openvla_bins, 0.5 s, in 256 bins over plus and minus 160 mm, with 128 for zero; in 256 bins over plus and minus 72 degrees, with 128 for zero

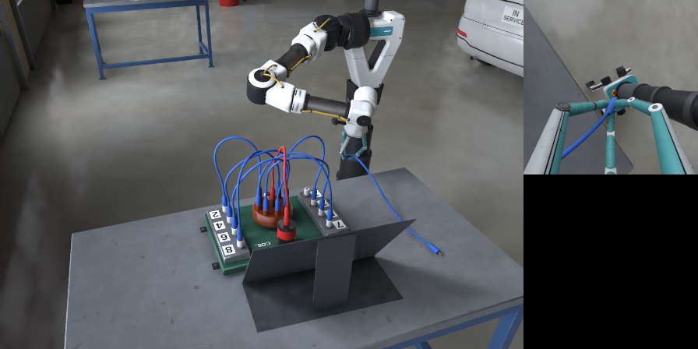R 333 -72 1685, -7 62 78, 67 -55 49, 12, tips 0 -11 198, 11 8 199, -11 7 199. Base. Camera 935, -1 -84 -54

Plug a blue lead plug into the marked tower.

49 126 71 94 135 117 27 128 127 129 128 128 128 128 127 128 128 128 128
